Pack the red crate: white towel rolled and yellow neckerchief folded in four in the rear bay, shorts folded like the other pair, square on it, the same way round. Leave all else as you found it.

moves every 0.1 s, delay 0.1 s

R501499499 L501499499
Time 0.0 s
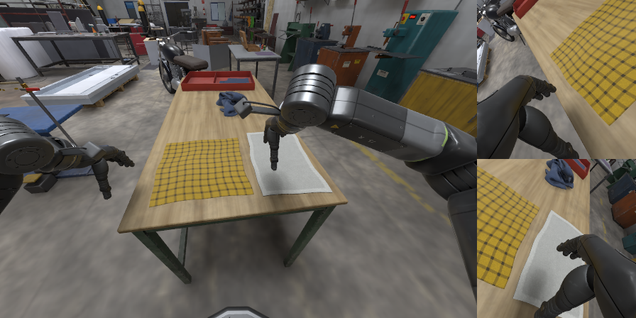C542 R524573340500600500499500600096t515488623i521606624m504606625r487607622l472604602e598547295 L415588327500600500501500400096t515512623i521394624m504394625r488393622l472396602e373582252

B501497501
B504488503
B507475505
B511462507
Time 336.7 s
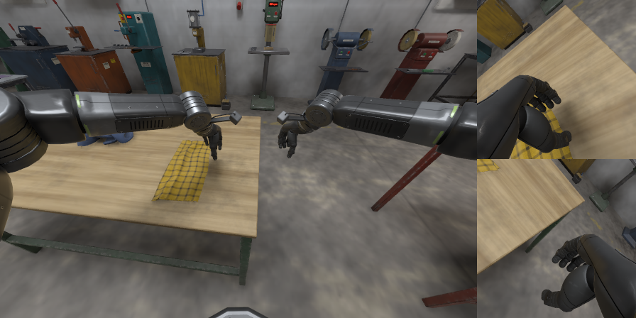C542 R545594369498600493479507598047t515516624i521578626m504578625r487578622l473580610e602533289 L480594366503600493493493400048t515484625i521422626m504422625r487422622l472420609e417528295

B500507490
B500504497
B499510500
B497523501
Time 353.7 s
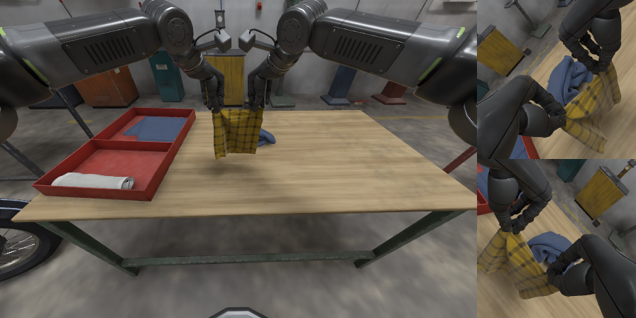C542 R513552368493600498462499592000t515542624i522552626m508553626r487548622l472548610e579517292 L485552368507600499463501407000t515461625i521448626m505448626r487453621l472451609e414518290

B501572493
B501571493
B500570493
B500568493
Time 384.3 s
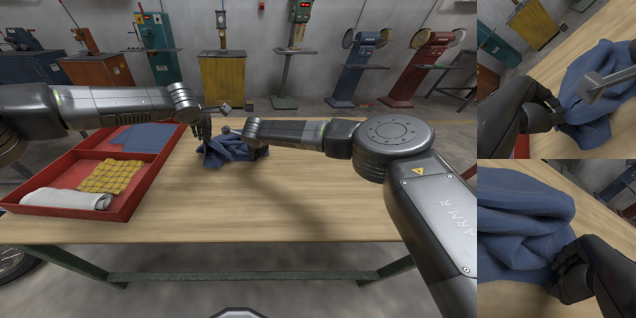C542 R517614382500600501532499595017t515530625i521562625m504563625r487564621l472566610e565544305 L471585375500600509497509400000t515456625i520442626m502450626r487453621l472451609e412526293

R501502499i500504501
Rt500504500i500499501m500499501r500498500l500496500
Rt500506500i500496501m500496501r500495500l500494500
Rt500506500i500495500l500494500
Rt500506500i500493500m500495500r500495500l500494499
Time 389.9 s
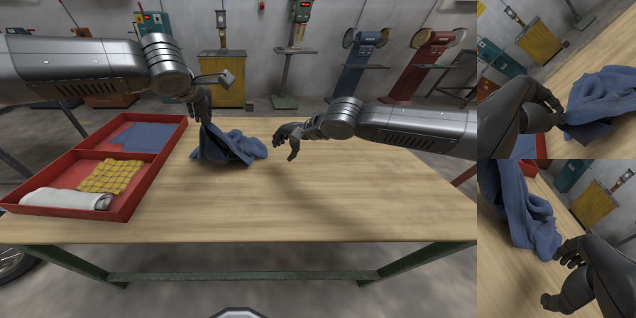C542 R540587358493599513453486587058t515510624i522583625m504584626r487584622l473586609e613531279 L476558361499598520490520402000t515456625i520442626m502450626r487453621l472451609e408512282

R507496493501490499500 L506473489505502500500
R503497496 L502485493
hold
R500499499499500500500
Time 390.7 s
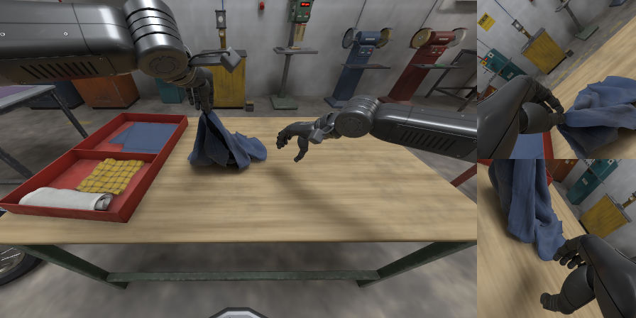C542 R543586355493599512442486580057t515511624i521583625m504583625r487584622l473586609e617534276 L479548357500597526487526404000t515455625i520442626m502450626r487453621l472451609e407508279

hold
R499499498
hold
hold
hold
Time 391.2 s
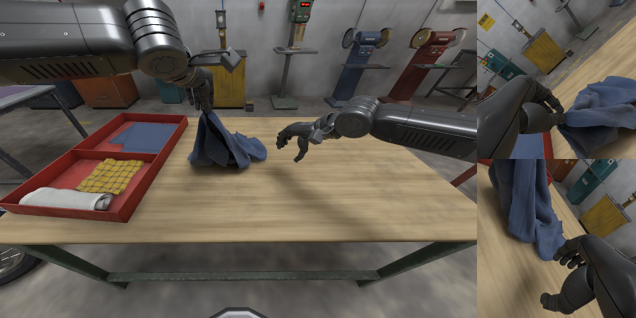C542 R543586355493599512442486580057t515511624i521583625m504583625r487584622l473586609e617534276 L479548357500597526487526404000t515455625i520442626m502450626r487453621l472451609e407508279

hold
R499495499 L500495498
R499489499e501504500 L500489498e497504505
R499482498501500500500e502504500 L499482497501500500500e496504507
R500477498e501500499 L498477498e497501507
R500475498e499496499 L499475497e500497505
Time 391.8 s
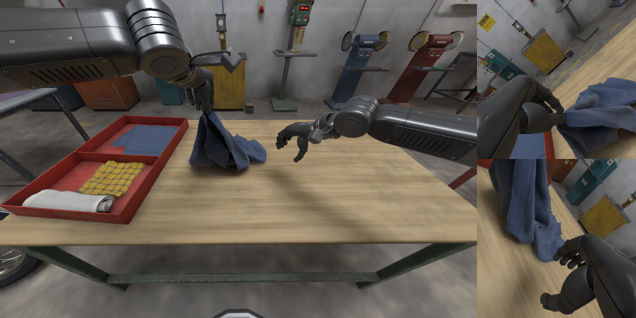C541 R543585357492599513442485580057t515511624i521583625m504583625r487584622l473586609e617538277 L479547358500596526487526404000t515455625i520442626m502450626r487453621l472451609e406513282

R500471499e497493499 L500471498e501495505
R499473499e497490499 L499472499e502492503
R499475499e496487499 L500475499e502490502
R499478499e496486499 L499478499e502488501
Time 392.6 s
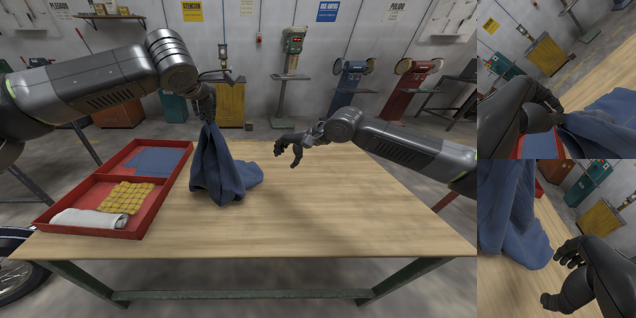C536 R542586367493599513442485580057t515511624i521583625m504583625r487584622l473586609e615550287 L479548369499596526487526404000t515455625i520442626m502450626r487453621l472451609e408526295

R499475499e496484499 L499475500e503486501
R500475499e496485499 L500475499e503486501
R499477499e496485500 L500476499e503486501
R499476499e496485500 L500476499e503487502
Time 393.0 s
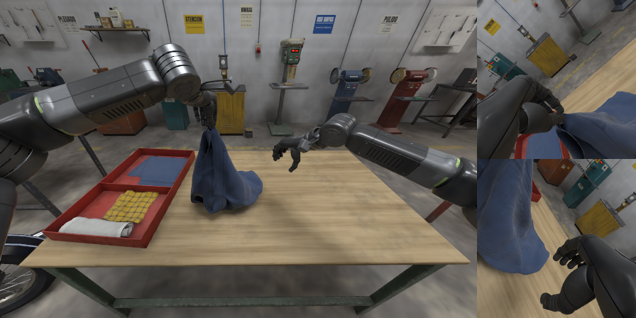C534 R543588372493599513442485580057t515511624i521583625m504583625r487584622l473586609e614554290 L479550373500596526487526404000t515455625i520442626m502450626r487453621l472451609e408531299

R499477499e496486500 L499477500e503488502
R500476499e496486500 L499476500e503487502
R500477499e496486501 L499475499e504488503
R499477499e496488502 L499476499e504490504
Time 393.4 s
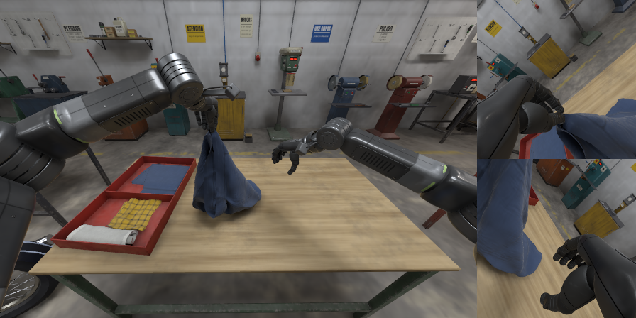C533 R543589374493599513442485580057t515511624i521583625m504583625r487584622l473586609e613559292 L479552376500596526487526404000t515455625i520442626m502450626r487453621l472451609e410536302

R499480499e495491502 L499480499e504493504
R499485499e496494502 L499485499e503496504
R499490499e496501502 L500490498e504503505
Re496505502 Le504508504
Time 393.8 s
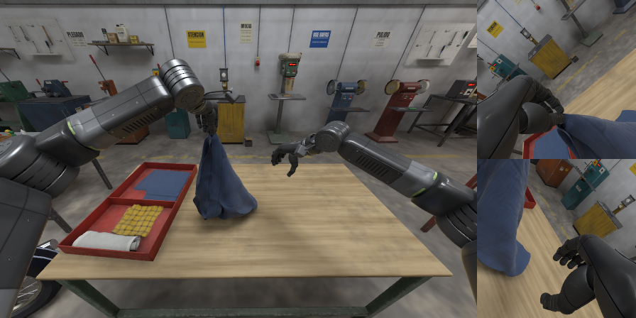C533 R542591376492599513442485580057t515511624i521583625m504583625r487584622l473586609e612564294 L479553378500596526487526404000t515455625i520442626m502450626r487453621l472451609e411542305

hold
L499497499500500500500
R500497498500500500500
L499497498
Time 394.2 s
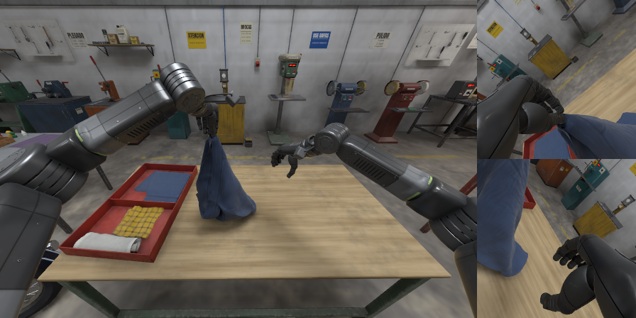C533 R542592376493599513442485580057t515511624i521583625m504583625r487584622l473586609e611567294 L479554378500597526487526404000t515455625i520442626m502450626r487453621l472451609e412546306

hold
hold
hold
hold
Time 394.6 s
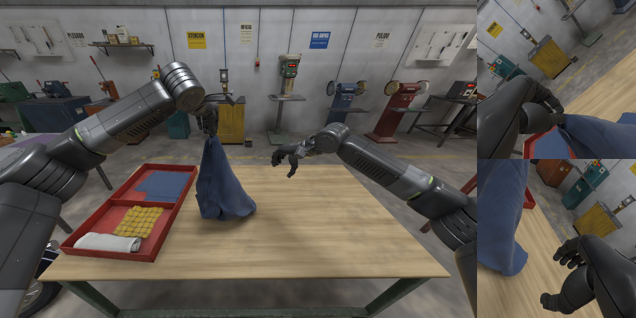C533 R543591376492599512442485580057t515511624i521583625m504583625r487584622l473586609e611567294 L479554378500597526487526404000t515455625i520442626m502450626r487453621l472451609e412546306

hold
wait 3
R500499495504496498500t500495500i500505500m500505500r500505500l500502500 L501493499502495497500
R501499491508493497500 L503489500505491495500
R502499488510491496500 L504487500507488493500
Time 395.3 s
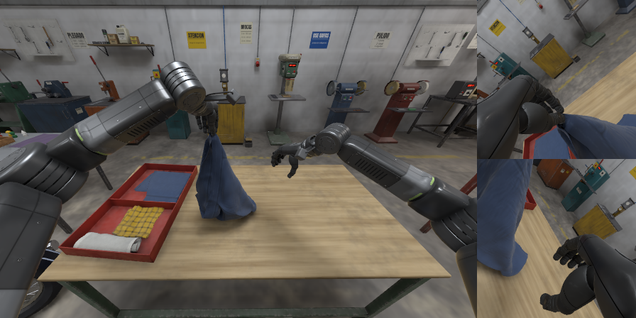C533 R543592375494599516439484578062t515508624i521586626m504586625r487587622l472587609e612567294 L479553378501596528492528404000t515455625i520442626m502450626r487453621l472451609e412545306

R502498488510490496500 L504488500507488493500
R501499488510490496500 L504488501507487493500
R501499489510491496500 L505488502507487494500
R501499489510491496500 L504488501506488494500
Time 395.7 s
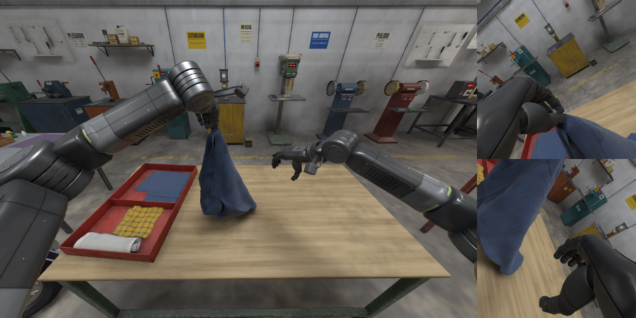C533 R544591371496596529428477566067t515506624i521588625m504588625r487588622l472588609e616568289 L481548379504593537511537408000t515455625i520442626m502450626r487453621l472451609e415545307

R502499489511490496500 L504488501506488493500
R502499488510490496500 L503488501507488493500
R502499488510490496500 L504488500507487493500
R501499488510491496500 L504488500507487494500
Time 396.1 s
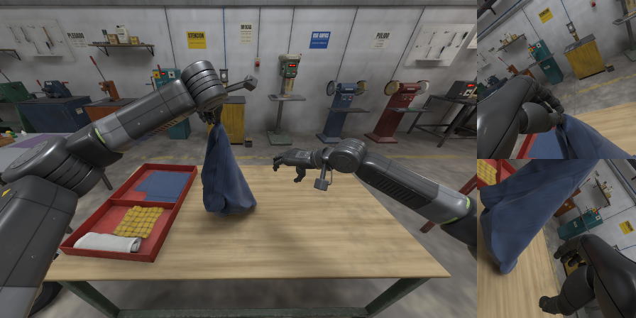C533 R545591368497591542419473552067t515506624i521588625m504588625r487588622l472588609e620570283 L483544381505588546530543415000t515455625i520441626m502451626r487453621l472451609e419543309

R501500489510491496500 L504488501507488494500
R502500489510491496500 L503488502507488494500
R502499489509492497500 L503489501506488493500e515493502
R500499492505498502500 L503492500504490494500
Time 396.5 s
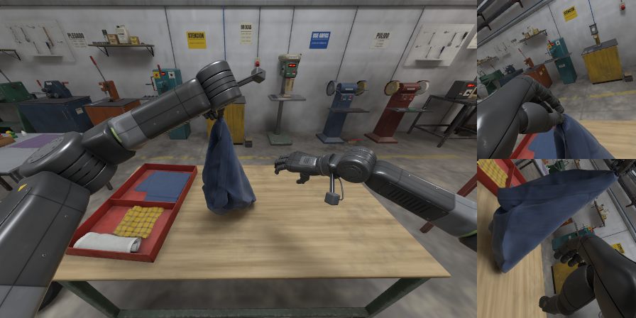C533 R546591365496585553412471539067t515506624i521588625m504588625r487588622l472588609e624570278 L485540382504584554546546424000t515455625i520441626m502451626r487453621l472451609e425542310

R498499495501505509500 L502494500503493494500
R496499497498510513500 L501496500502495494500
R496500497498511513500 L501496500502495494500
R497499497498511513500 L501496500502495495500
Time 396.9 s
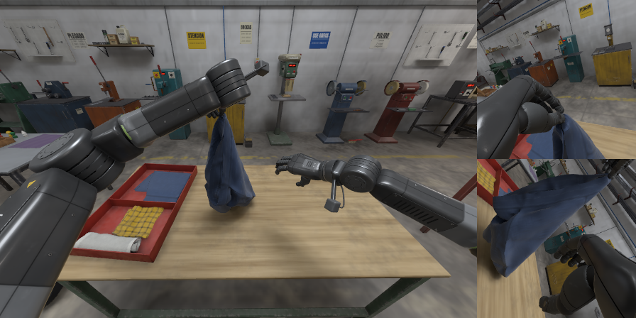C532 R545591363490582556417462541067t515506624i521588625m504588625r487588622l472588609e626572274 L486538383505581558558545432000t515455625i520441626m502451626r487453621l472451609e429541311

R498499497498511513500 L502496500502495495500
R498499497498511514500 L502496500502495494500
R497500497498510513500 L502496500502495494500
R497500497497510513500 L501496500502495495500
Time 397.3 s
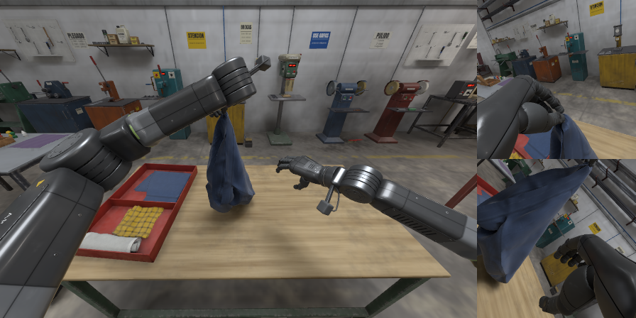C532 R544592362482581555435448556067t515506624i521588625m504588625r487588622l472588609e627576271 L488537384507579561567542439000t515455625i520441626m502451626r487453621l472451609e432541312

R496500497497511513500 L501496500502495495500
R496500497498511513500 L501496500502494494500
R496500497498511513500 L502496500502494494500
R498500497498511513500 L502496499502495495500
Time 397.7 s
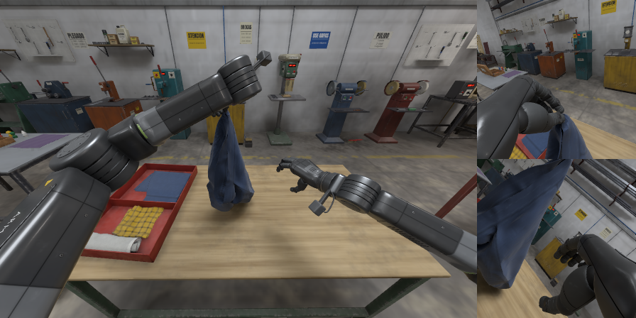C533 R543592362477580555452441565067t515506624i521588625m504588625r487588622l472588609e626582270 L488536385508577563573538444000t515455625i520441626m502451626r487453621l472451609e436541312

R497499496498510513500 L502496500502495495500
R497499496498510513500e494516497 L502496500502495494500
R496500497497511513500 L501496500503495494500
R497500497497511513500 L501496500503495495500
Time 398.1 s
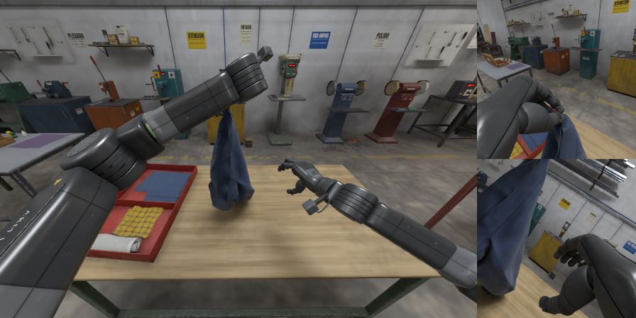C532 R542592361469576557476436573067t515506624i521588625m504588625r487588622l472588609e624590268 L490535385510574566581533451000t515455625i520441626m502451626r487453621l472451609e439541313

R497500497498511513500 L501497500502495495500
R497500497498511513500 L502496499502495494500
R497500496498511513500 L502496499502495494500
R497500496498510513500 L502496500502495494500
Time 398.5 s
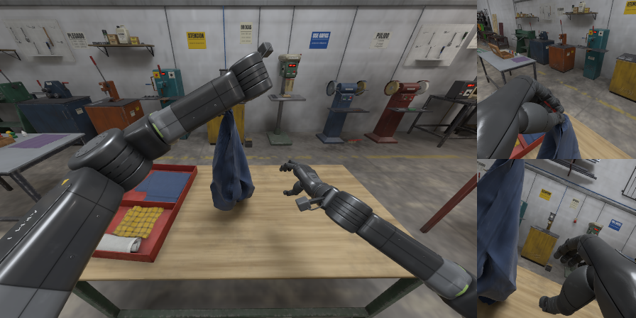C532 R541593360464572559500437577067t515506624i521588625m504588625r487588622l472588609e619598268 L491534386510571569586528458000t515455625i520441626m502451626r487453621l472451609e442541313

R497500497498510513500 L501496500502495495500
R496500497498511513500 L501496500502495495500
R496500497498511513500 L502496500502495495500
R497500497498511513500 L502496500502495494500
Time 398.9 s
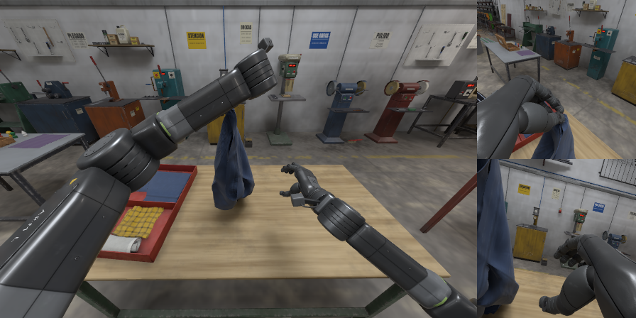C532 R540593359460567563523441577067t515506624i521588625m504588625r487588622l472588609e613608267 L492533387511569572591523465000t515455625i520441626m502451626r487453621l472451609e446541313

R497500496497510513500e482517501 L502495500502495494500
R496500496498510513500e481516502 L502496499502495494500e508494498
R496500496498510513500 L502496499502495495500e508493498
R496500497498511513500 L501496500502495495500e508493498
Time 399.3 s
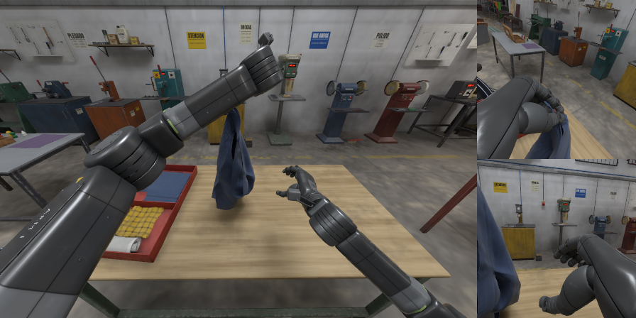C532 R539593358458561567545450574067t515506624i521588625m504588625r487589622l472588609e605615267 L494532387511566574595516472000t515455625i520441626m502451626r487453621l472451609e450540312

R496499497497511513500 L502496500502495494500e507491497
R496500497497511513500 L502496500502495494500e508492497
R497500496498511513500 L501496500502495494500e509494498
R497500496498510512500 L502496500502495495500e509494497
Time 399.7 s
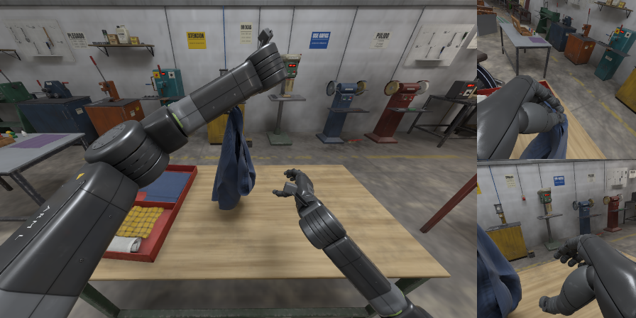C532 R538593358457556571564463567067t515506624i521588625m504588625r487589622l472588609e595622268 L495531388510564576597509479000t515455625i520441626m502451626r487453621l472451609e453537311

R496500496498510512500 L502496499502495495500e509493497
R496500497498511513500 L502496499502495495500e509493497
R496500497498511513500 L501496500502495494500e509493497
R496500497497511513500 L502496500502495494500e509492496
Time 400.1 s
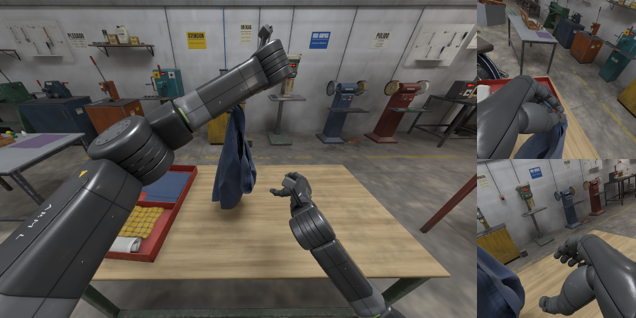C532 R538594357459550576579478558067t515506624i521588625m504588625r487589622l472588609e585627268 L496530389509561579599502486000t515455625i520441626m502451626r487453621l472451609e456535310

R496500497497510513500 L502497500502495494500e511494497
R496500497498510513500 L502496500502495495500
R496500496498510512500 L502496499502495495500e510495496
R497500497498507508500 Le505495497
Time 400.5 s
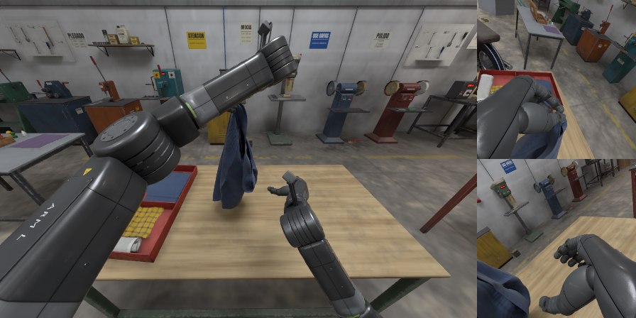C532 R537594356460546579588494548067t515506624i521588625m504588625r487589622l472588609e574630269 L498530390509559580600496492000t515455625i520441626m502451626r487453621l472451609e460532309

L499497498
hold
hold
hold
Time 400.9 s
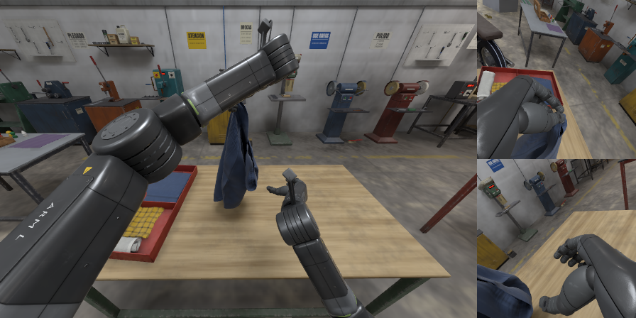C532 R536594356462545581591501542067t515506624i521588625m504588625r487589622l472588609e570631270 L498529390508558581600493495000t515455625i520441626m502451626r487453621l472451609e461531308

hold
hold
hold
hold
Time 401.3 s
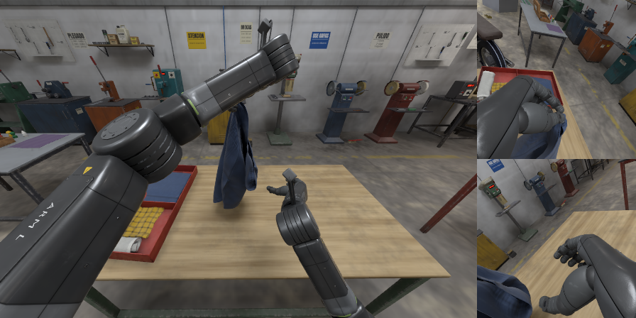C532 R536594356462545581591501542067t515506624i521588625m504588625r487589622l472588609e570631270 L498529390508558581600493495000t515455625i520441626m502451626r487453621l472451609e461531308

hold
hold
hold
hold
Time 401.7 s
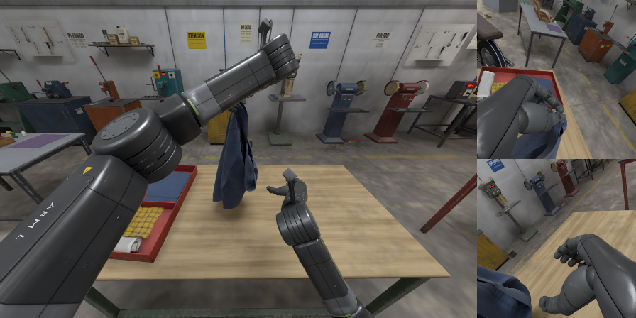C532 R536594356462545581591501542067t515506624i521588625m504588625r487589622l472588609e570631270 L498529390508558581600493495000t515455625i520441626m502451626r487453621l472451609e461531308

hold
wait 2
R490493504501504500500t500508500i500495500m500494500r500495500l500494500e493493514
R482487510501508500500t500513500i500489500m500489500r500490500l500488500e485487528
R476484514501511500500t500513500i500488500m500488500r500489500l500488500e475484533
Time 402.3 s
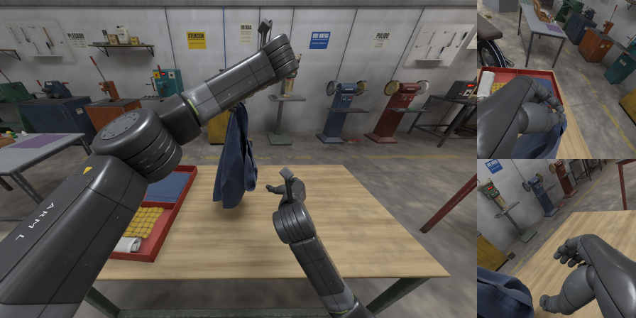C532 R534593357465544582592500539059t515510624i521585625m504584625r487585622l473583609e569631271 L498529390508558581600493495000t515455625i520441626m502451626r487453621l472451609e461531308

R476484514501511500500t500510500i500489500m500489500r500488500l500495500
R476484513501510500500t501509499i500496499m500498500r500494500l500499500
R477484512501510500500t500498500i500498500m500499500l500499500
R476483512501510500500t500498500r500498500e472478526
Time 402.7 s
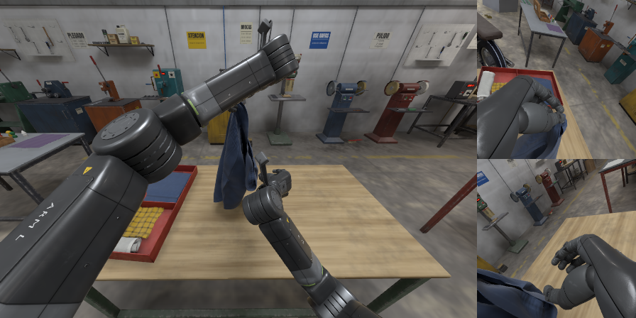C533 R526587363477543587597500525035t515524624i521573625m504574625r487573622l472575609e558624282 L498529390508558581600493495000t515455625i520441626m502451626r487453621l472451609e461531308

R478484511501510500500t501512498i500492499m500495499e481475527
R487490507t500501500i500498500m500498500l500499500e490482518
Rt500506499i500496499m500498500e496492507
R499499499t499495502i500503501m500500501
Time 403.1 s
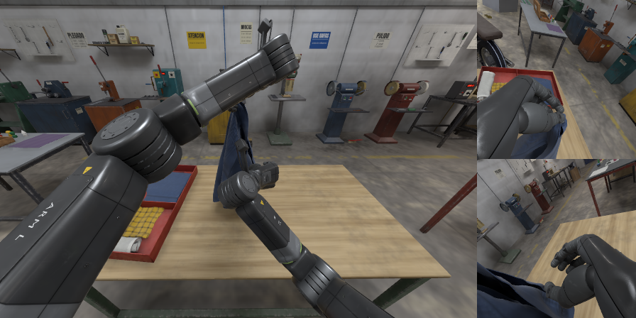C533 R519582367487543590599500514027t516528623i521568625m504571625r487571622l472574609e549616292 L498529390508558581600493495000t515455625i520441626m502451626r487453621l472451609e462531308

R500498498500500500500t499496501
hold
R500499499
hold
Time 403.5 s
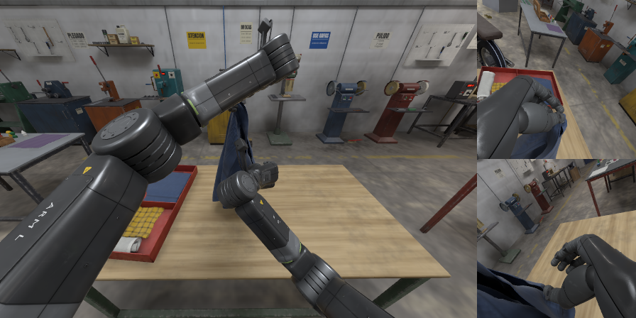C533 R519582368487543589599500514033t515523624i521571626m504571626r487571622l472574609e549616292 L498529390508558581600493495000t515455625i520441626m502451626r487453621l472451609e461531308

hold
hold
hold
hold
hold
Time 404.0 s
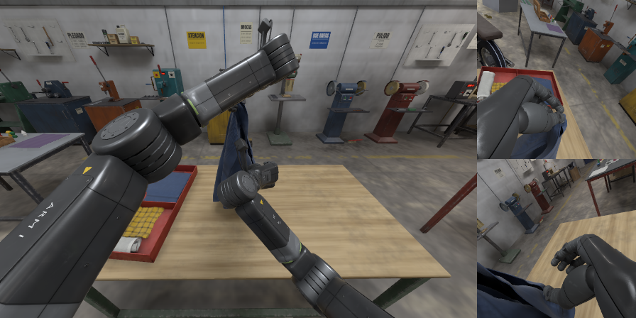C533 R519582368487543589599500514034t515522624i521571626m504571626r487571622l472574609e549616292 L498529390508558581600493495000t515455625i520441626m502451626r487453621l472451609e461531308

hold
hold
R499503508e505496504
R499508517e506495505
R499511522e504495505
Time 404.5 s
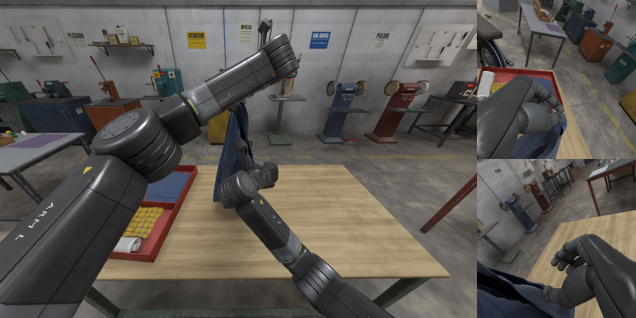C533 R519582368487543589599500514034t515522624i521571626m504571626r487571622l472574609e549615292 L498529390508558581600493495000t515455625i520441626m502451626r487453621l472451609e461531308

R499510520e504494506
R499507517e504494506
R499505513e502496504
R498505510
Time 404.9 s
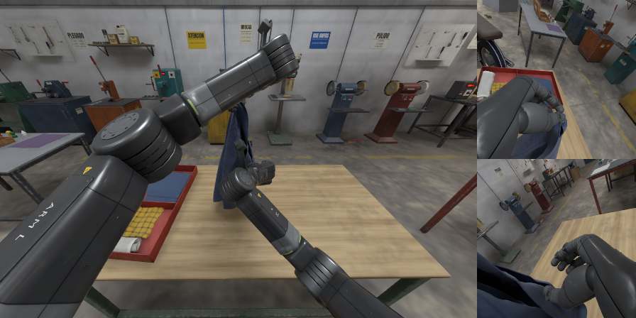C533 R519587377487543589599500514034t515522624i521571626m504571626r487571622l472574609e551613294 L498529390508558581600493495000t515455625i520441626m502451626r487453621l472451609e461531308

R498504510
R498504510
R498504510
R499502506
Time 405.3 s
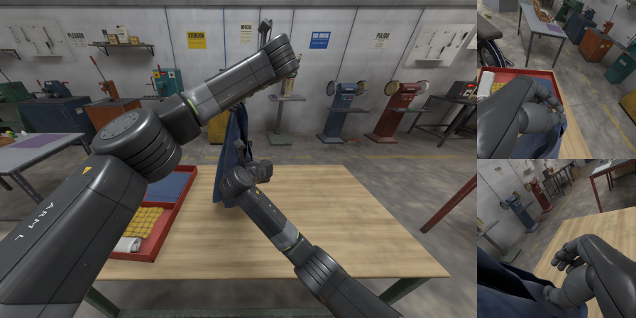C533 R518590382487543589599500514034t515522624i521571626m504571626r487571622l472574609e551612295 L498529390508558581600493495000t515455625i520441626m502451626r487453621l472451609e461531308

hold
hold
hold
hold
